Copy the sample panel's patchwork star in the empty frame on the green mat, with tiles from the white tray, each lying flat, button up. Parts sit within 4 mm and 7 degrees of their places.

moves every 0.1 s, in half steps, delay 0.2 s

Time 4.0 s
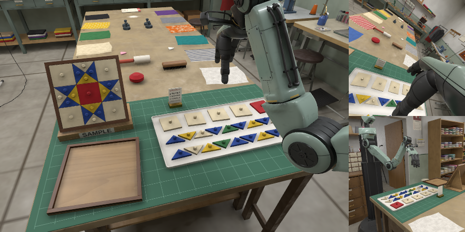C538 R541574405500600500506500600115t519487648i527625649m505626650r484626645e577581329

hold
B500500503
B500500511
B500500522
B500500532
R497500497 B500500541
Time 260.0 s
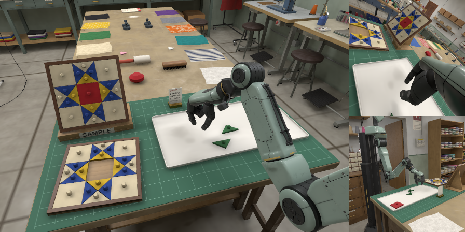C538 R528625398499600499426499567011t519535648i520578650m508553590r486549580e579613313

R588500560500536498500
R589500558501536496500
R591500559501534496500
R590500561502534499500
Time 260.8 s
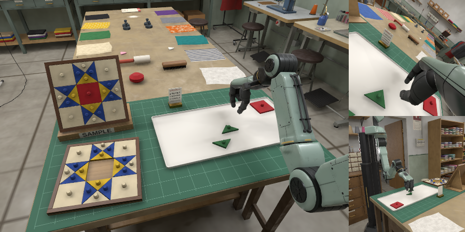C538 R568625424499600500470500595011t519535648i520578650m508553590r486549580e587610321

R591502559500536498500
R587502558500534498500
R581504555502532499500
R569512547502528499500
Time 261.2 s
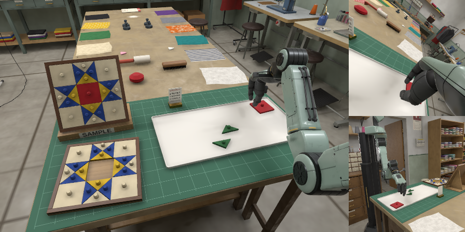C538 R588625437499600499496501600011t519535648i520578650m508553590r486549580e592607329

R551524535500520498500
R530530522500512498500
R512530509
R502522500502502499500
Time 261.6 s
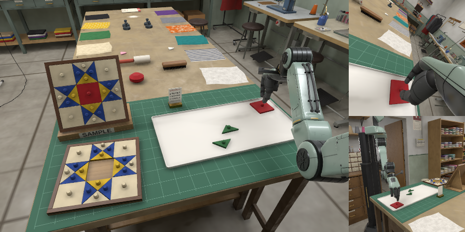C538 R602629446499600499514501599011t519535648i520578650m508553590r486549580e595603336

hold
R500504500
hold
R500500500
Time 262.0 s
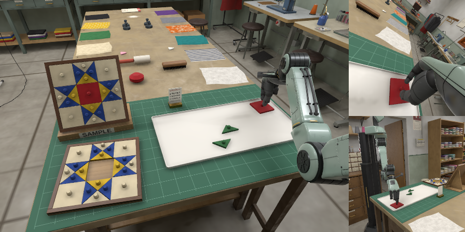C538 R603632446500600500516500599011t519535648i520578650m508553590r486549580e596604335

hold
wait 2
R500510500t500503500i500498500
R500520498t500504500i500496500
R500518498t500504500
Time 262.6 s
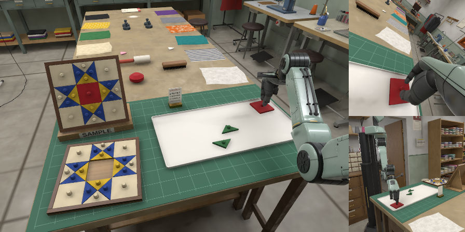C538 R603633446500600500516500599011t519535648i520578650m508553590r486549580e595604335

R500512500t500504500i500496500
Rt500504500i500496500
Rt500504500i500496500
Rt500499500i501496500
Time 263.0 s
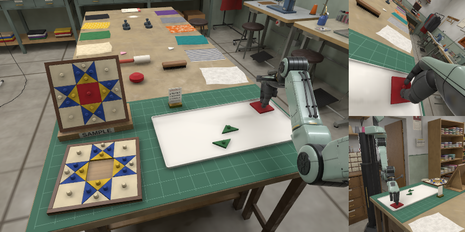C538 R603636446500600500516500599005t519539648i521574650m508553590r486549580e595604334

Rt500501499i500498499
Rt501506498i501495498m500500498r500500498
Rt501511497i501493497m500499496r500500496
R500498500i501492498
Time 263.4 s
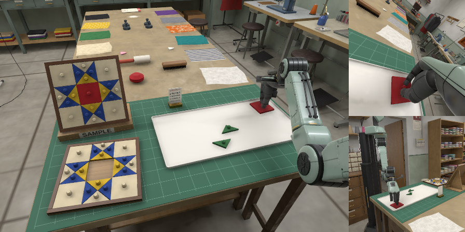C538 R603636446500600500516500599002t519540648i521571650m508553590r486549580e595605334

R500486500m500500496r500500497
R498470500m500500496r500500497
R493456496500498500500i502491497m500500496r500500497
R482448489500494500500m500500496r500501497
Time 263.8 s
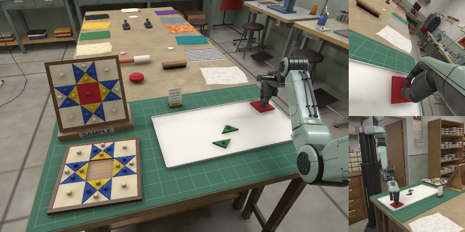C538 R603634446500600500516500599000t520542648i521570650m508552585r486549575e595604334

R457452475500490500500m500500496r500501497
R431464461498484500500
R415482453498480500500m500500497r500501497
R405494448500478500500
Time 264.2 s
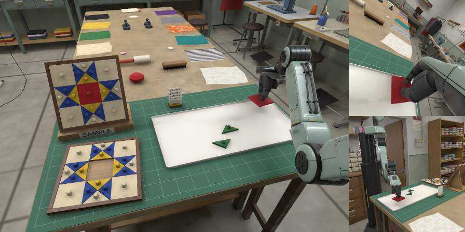C538 R596624442500600501510499599000t520542648i522570650m508552579r486550571e594604334

R404500448498476501500m500501498r500501497
R406500446498476501500
R406500446500476502500
R404502446498476501500
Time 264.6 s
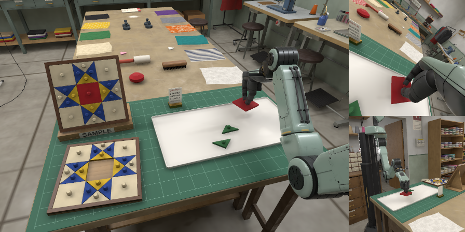C538 R575622431500600501493499600000t520542648i522570650m508553577r486551568e588608328

R404502448498478500500
R405502448500478500500
R406502446500476502500
R406500446498476501500
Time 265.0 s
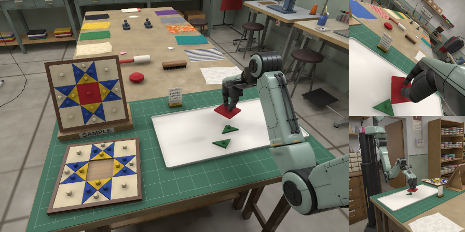C538 R554622419501600501476499597001t520542648i522570650m508553577r486551567e583610321

R405498448498476501500
R405500448498476501500
R405502448500478502500
R406500446500478502500
